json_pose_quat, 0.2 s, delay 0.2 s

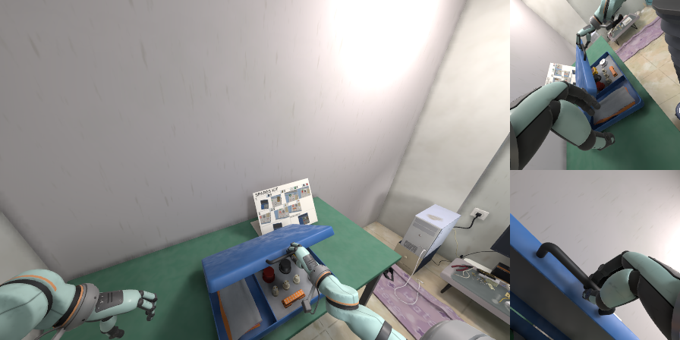R 382 -358 1075, 76 -4 -65, 65 -3 76, 0, tips 13 33 103, 19 43 104, 4 42 104. L 366 93 1148, 0 0 -100, -17 99 0, 40, tips 12 -13 104, 18 -66 105, 3 -66 105. Base. Head -29 26. Camera 77 -47 1611, 79 -43 -44, -48 -88 0
{"right": {"position": [0.382, -0.358, 1.075], "rotation": [0.303, 0.659, 0.626, 0.286], "gripper": 0.000, "thumb": [0.013, 0.033, 0.103], "index": [0.019, 0.043, 0.104], "middle": [0.004, 0.042, 0.104]}, "left": {"position": [0.366, 0.093, 1.148], "rotation": [0.001, 0.085, -0.996, 0.000], "gripper": 0.040, "thumb": [0.012, -0.013, 0.104], "index": [0.018, -0.066, 0.105], "middle": [0.003, -0.066, 0.105]}, "base": [0.000, 0.000, 0.000], "head": [-0.501, 0.451]}

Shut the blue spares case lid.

{"right": {"position": [0.362, -0.355, 1.053], "rotation": [0.312, 0.655, 0.621, 0.296], "thumb": [0.017, 0.050, 0.096], "index": [0.017, 0.034, 0.100], "middle": [0.004, 0.039, 0.102]}, "left": {"position": [0.364, 0.094, 1.149], "middle": [0.003, -0.066, 0.106]}}
